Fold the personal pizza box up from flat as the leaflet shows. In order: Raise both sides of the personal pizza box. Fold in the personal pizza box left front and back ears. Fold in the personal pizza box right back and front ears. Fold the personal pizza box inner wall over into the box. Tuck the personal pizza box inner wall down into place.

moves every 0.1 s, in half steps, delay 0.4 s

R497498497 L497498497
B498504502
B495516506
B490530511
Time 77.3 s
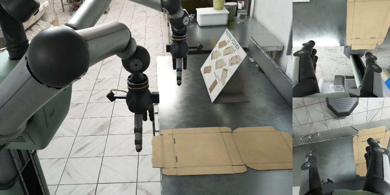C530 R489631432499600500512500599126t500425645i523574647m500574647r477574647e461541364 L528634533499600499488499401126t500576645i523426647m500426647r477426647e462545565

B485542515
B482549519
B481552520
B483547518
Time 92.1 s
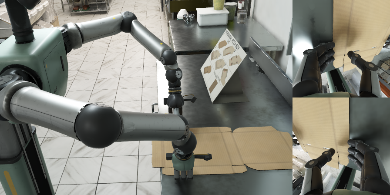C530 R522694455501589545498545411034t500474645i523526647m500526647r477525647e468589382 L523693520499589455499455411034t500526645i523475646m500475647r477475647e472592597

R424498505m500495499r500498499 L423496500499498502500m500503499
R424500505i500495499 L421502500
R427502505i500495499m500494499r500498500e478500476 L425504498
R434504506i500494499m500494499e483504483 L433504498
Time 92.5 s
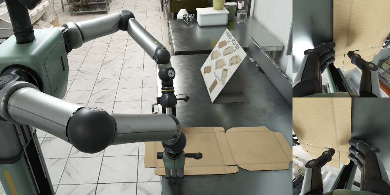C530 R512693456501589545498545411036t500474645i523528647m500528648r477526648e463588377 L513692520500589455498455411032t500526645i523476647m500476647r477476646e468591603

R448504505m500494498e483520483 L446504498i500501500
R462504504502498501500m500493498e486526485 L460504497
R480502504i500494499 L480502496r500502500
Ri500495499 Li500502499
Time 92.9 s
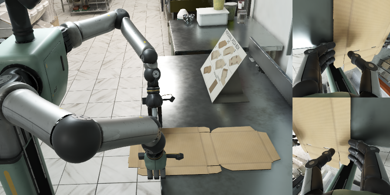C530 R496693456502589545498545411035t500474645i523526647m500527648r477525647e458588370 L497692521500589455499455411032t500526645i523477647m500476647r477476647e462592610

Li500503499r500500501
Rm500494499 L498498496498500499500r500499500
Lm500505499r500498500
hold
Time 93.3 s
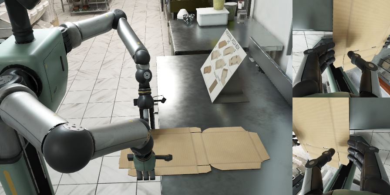C530 R488694456501589545498545411033t500474645i523524647m500525647r477524647e454591367 L489693522500589455499455411034t500526645i523475647m500475647r477477646e459593613

R496498502 L497498500i500504499m500506498r500499500
R495498496504500498500 L499498510497502500500
R495500488507500498500i500496499 L501500517494502500500i500504499
R494504479508500499500i500500499m500498499 L500504521492500501500i500501499
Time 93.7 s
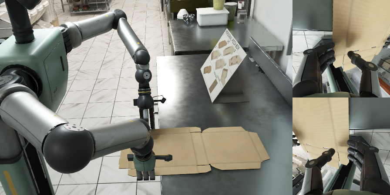C530 R488694456501589545498545411032t500474645i523524647m500524647r477524647e454592367 L489693522500589455499455411034t500526645i523475647m500475647r477477647e459593613

R496508480510500501500i500503500m500503500 L497510521490500499500i500499500m500498501
R499516489513500501500i500504501m500504501 L497518513487500499500i500498501m500496501
R501522498513500501500m500504501 L499522502487500499500i500498501
R498518511508500499500 L499518489492500501500m500498501
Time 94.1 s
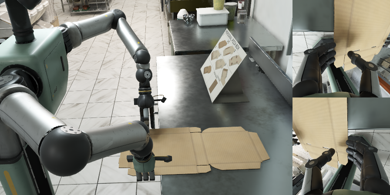C530 R488694455502588547498547412028t500474645i523520646m500520646r477524647e452592365 L489693524500589453498453411029t500526645i523478646m500479645r477477646e457593615

R499512520500500500500 L499512480500500500500e523500483
R498504527487500499500 L498504472513500501500e543490466
R499498528476500500500 L499498470524500500500e555482452
R499492520467500501500 L498492477533500499500
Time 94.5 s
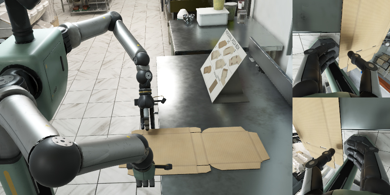C530 R488698453501584555498555416031t500474645i523523646m500523646r477524647e448596362 L489696526499584446498446416031t500526645i523477646m500477646r477476647e452597619

R498490514463500500500 L498488487535500499500
R498488509462500498500 L498486490538500499500
R498486509460500500500 L498486490538500499500
R498486509460500500500 L499484489538500499500
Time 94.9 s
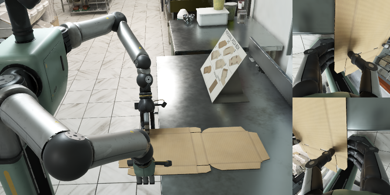C530 R488699458501588548498548412032t500474645i523524647m500524647r477524647e455595368 L489698521499588453499453412032t500526645i523476647m500476647r477476647e460595612

R502488510460500500500i500498499m500498499r500499499e554464608 L502486489540500500500t500500501m500502499
R509490511462500501500t500499500m500497499 L510488488540500500500i500503499
R523490510466500500500i500497499 L525490490533500499500m500503499r500502499
R539490507474500499500i500497499m500496499 L539492494518500500500i500504499e521484433
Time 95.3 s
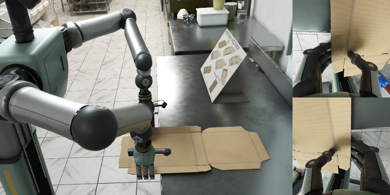C530 R488698460500598522498522402033t500475645i523526647m500526647r477525647e468588383 L489696519500598478498478402033t500525644i523474647m500475647r477475647e472588597

R549492505482500500500i500496499r500498499 L549496498t500502501m500504499r500503499
R556496503486500501500 L554498499503498500500t500503501
R556498503489500501500t500497501i500496499m500496499r500498499 L554500499m500504498
R548496502489500501500i500496499 L548498499t500503501i500504498
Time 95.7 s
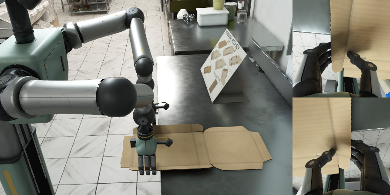C530 R491696461500600496498496400032t500476644i523526647m500526647r477525647e477582403 L492694518501600504498504400032t500524644i523474647m500474647r477475647e481583576

R537496503487498499500 L538498499t500503501
R520498504487498499500m500496498 L520504499501500498500
R507500504487500499500 L506508500498500499500t500504501
R499500504490500499500t500496502 L500508500
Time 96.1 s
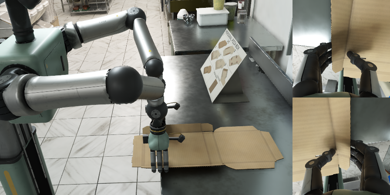C530 R503695461500599486498486401031t500476644i523525647m500525647r477524647e480581414 L504694518500600507499507400031t500524645i523475647m500475647r477476647e483582571

R497500503493500499500i500497499 L497510500498500499500i500502500
Lt500504502m500502500
R499500502m500498499
Rt500495501i500498499r500499500 Lt500505502
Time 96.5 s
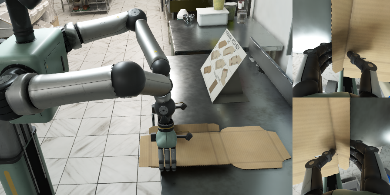C530 R509695461500598478498478403030t500475644i523524647m500523646r477524646e482582423 L510695518500600506499506400030t500524645i523476646m500476646r477476646e483583570

hold
R500500506494500500500t500494502
R500498516489502501500 L497510500503500500500t500506502
R499496526489502501500m500498500r500499500 L497512503503502500500
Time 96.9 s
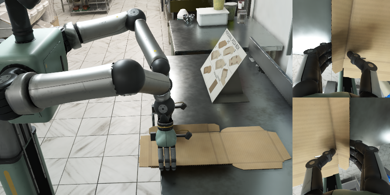C530 R509695462500597475498475403029t500476645i523523647m500523646r477524646e482582425 L510695518501600504498504400031t500524644i523476647m500476646r477476646e483583572

R499490531503500500500t500493502i500498499 Lr500501500
R498486530521500500500t500494501r500498500 L496510502506500500500t500507502i500503499
R500486524531500501500t500499500r500497500
R500490521537498500500t500503499 L497508497510500501500t500507503
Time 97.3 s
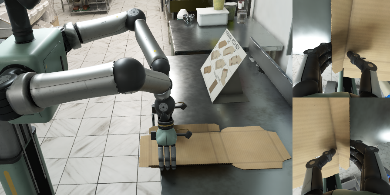C530 R509694463500596471497471404031t500476645i523524647m500524646r477524646e482582429 L510695518501600504498504400031t500524644i523476647m500476647r477476646e483583572

R499494523538498499500i500495499m500494499r500495499 L495502496518500500500
R500496521538500499500t500503499i500494499 L495498493527500500500
R500496516535500499500t500502499i500494499m500493498r500494499 L497496492530500499500i500503499
R499498510530500499500i500494499 L495494488530500499500t500508502
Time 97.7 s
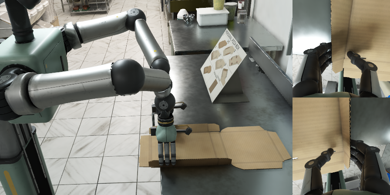C530 R509692468500599485497485401038t500470646i523526647m500526647r477527647e482581424 L510695518501600505498505400031t500525644i523476647m500476647r477476647e483583571

R499498507518498500500r500494499 L496494480526500501500e506498405
Rm500494499 L495492475514500499500e500490426
R498500509 L495488472497502497500t500509502i500504499e498490477
R496500510504500501500r500495498 L495486475482502500500t500506501m500504499
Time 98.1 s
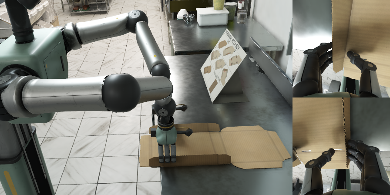C530 R509691471501600510497510401033t500474645i523524646m500525647r477525647e479583407 L510694517501598522498522402030t500524645i523476647m500476647r477476647e485582560

L496488478470500501500t500498499r500503500
R498500509503500500500 L497490479465500501500t500494498i500506499m500505499
R496502510r500495499 L497492479462502501500m500506499r500504499
R497504513500500500500 L496498478462502501500i500507499
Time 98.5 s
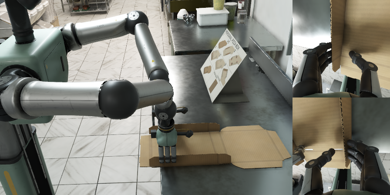C530 R509691471501599514498514401032t500474645i523523646m500524646r477524647e477584403 L510692513501596527498527404039t500531647i523474647m500474647r477475647e485580548

R497508516i500497500 L497504476466500500500r500505499
R498510517 L497508476472500499500m500506499
R497510516506500500500 L497508479479500500500m500506499r500505499
R498508511510500501500r500494499 L497506485486500501500t500499500i500507498
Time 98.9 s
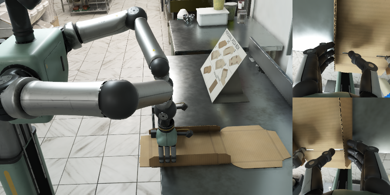C530 R509691472501599514497514401032t500474645i523523646m500524647r477524646e478584403 L510690508500600499497499400035t500527645i523475647m500475647r477474647e483581568

R497504503 L497502492m500508498r500507499
R497498492r500492499 L496498505r500508499
R497494476m500493498r500492499e490492472 L496494523494502500500i500508498m500509498r500508498
R497492463501500498500 L495488536r500507498
